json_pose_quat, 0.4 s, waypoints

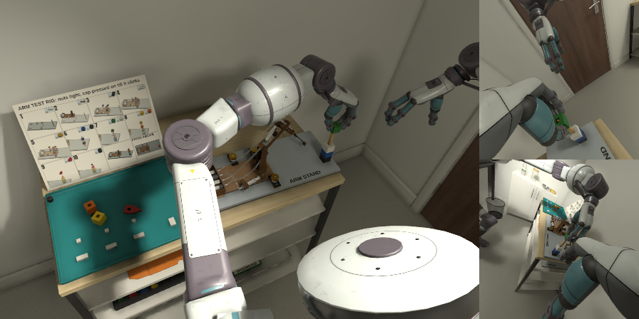R 804 -449 223, 0 1 -100, 9 100 1, 119, tips 21 -14 152, 30 130 154, 6 130 155. L 825 -201 199, -1 0 -100, -31 95 0, 25, tips 22 -34 153, 34 -80 154, 9 -80 154. Base. Camera -36 240 1015, 66 -9 -75, -10 -99 4
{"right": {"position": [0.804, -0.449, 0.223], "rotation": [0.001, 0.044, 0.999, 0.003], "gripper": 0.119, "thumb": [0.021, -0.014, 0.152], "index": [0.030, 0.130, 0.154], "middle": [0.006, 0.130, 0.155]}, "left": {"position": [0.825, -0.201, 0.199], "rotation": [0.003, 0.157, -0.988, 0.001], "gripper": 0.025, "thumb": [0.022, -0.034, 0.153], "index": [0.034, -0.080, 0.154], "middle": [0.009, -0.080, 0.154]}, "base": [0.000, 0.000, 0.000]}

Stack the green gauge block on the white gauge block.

{"right": {"position": [0.805, -0.449, 0.222]}, "left": {"position": [0.825, -0.202, 0.140], "gripper": 0.010, "thumb": [0.023, -0.047, 0.150], "index": [0.033, -0.073, 0.153], "middle": [0.009, -0.076, 0.152]}}
